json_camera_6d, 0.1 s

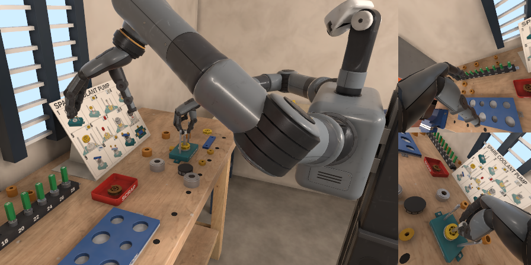R -57 -9 1193, -5 92 40, -98 4 -20, 8, tips 16 32 123, 24 57 124, 6 56 124, -13 42 57. L -206 -54 631, -4 91 41, 98 -4 19, 96, tips 17 13 122, 29 -106 123, 6 -107 125, -18 -107 121. Base. Camera 588, 5 -91 -41
{"right": {"position": [-0.057, -0.009, 1.193], "rotation": [0.193, 0.400, -0.896, -0.980, 0.036, -0.195], "gripper": 0.008, "thumb": [0.016, 0.032, 0.123], "index": [0.024, 0.057, 0.124], "middle": [0.006, 0.056, 0.124], "ring": [-0.013, 0.042, 0.057]}, "left": {"position": [-0.206, -0.054, 0.631], "rotation": [-0.187, -0.409, 0.893, 0.981, -0.038, 0.188], "gripper": 0.096, "thumb": [0.017, 0.013, 0.122], "index": [0.029, -0.106, 0.123], "middle": [0.006, -0.107, 0.125], "ring": [-0.018, -0.107, 0.121]}, "base": [0.000, 0.000, 0.000]}

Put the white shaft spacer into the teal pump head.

{"right": {"position": [-0.058, -0.005, 1.195], "rotation": [0.193, 0.400, -0.896, -0.980, 0.036, -0.195], "gripper": 0.000, "thumb": [0.018, 0.047, 0.118], "index": [0.024, 0.050, 0.122], "middle": [0.006, 0.049, 0.121], "ring": [-0.013, 0.041, 0.057]}, "left": {"position": [-0.205, -0.055, 0.632], "rotation": [-0.187, -0.409, 0.893, 0.981, -0.037, 0.188], "gripper": 0.096, "thumb": [0.017, 0.013, 0.122], "index": [0.029, -0.106, 0.123], "middle": [0.006, -0.107, 0.125], "ring": [-0.018, -0.107, 0.121]}, "base": [0.000, 0.000, 0.000]}
